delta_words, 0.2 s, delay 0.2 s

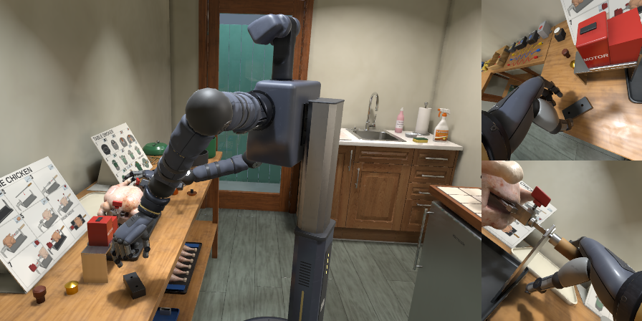R -426 528 1352, -75 65 -13, -64 -75 -16, 96, tips 56 -13 117, 20 91 126, 4 106 125, -12 107 122, -28 101 104. L -276 518 821, 7 100 5, 83 -9 55, 36, tips 15 -12 124, 15 -81 125, 6 -44 74, -10 -40 66, -22 -39 60. Base. Camera 613, 1 27 96, 100 -4 0

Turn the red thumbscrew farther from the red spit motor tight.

R right 32 up 33 away 6 tipleft 1 close 1t500500500i500507500m500500500r500500500l500503499 L right 0 close 1t500500500i500500500m500500500r500500500l500500500 B500500500
